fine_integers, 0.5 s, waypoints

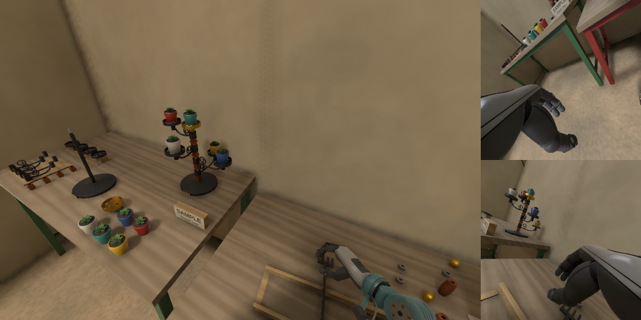R 455 -360 755, 53 32 -79, 85 -24 47, 27, tips 15 26 125, 21 68 125, 4 68 125. L 95 419 611, 0 0 -100, -100 0 0, 49, tips 15 -15 124, 21 -79 126, 4 -79 125. Base. Head -15 31. Camera 175 -24 1335, 83 -23 -51, -26 -96 0
45490,-35951,75455,21880,18628,9728,2728,1470,2586,12466,2073,6787,12522,367,6842,12542,9487,41930,61068,22246,-22165,42,4946,1517,-1470,12418,2104,-7910,12556,416,-7921,12537,0,0,0,-2672,5373

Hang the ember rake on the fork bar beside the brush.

42736,-34505,74264,19558,21488,7384,2753,1470,2563,12468,2070,6793,12520,370,6849,12539,9486,41932,61063,22245,-22165,41,4942,1529,-1417,12418,2101,-7919,12554,420,-7927,12533,12,8,3,-2661,5378
